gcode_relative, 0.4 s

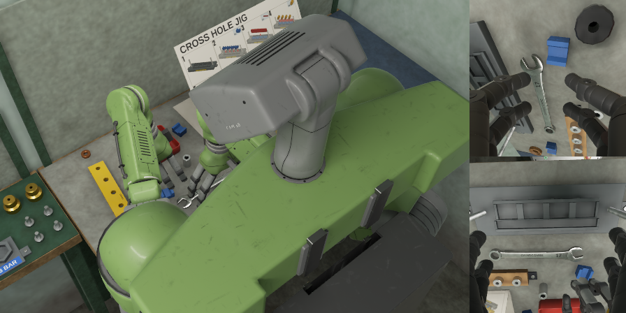R 370 -119 128, 0 0 -100, 0 100 0, 126, tips 18 -74 147, 18 74 147, -18 74 147, -18 -74 147. L 495 -60 73, -30 -20 -93, 94 -22 -25, 36, tips 18 25 147, 18 -26 146, -18 -26 146, -18 26 146. Base. Camera -236 325 1210, 48 -38 -79, -62 -79 1

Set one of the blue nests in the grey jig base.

T1 G91 G1 X-0.4 Y-2.5 Z-0.6
T2 G91 G1 X-0.2 Y-2.6 Z0.1 A0.0 B0.0 C0.0 S36.1
M100 (base) -0.7 -1.0 0.0
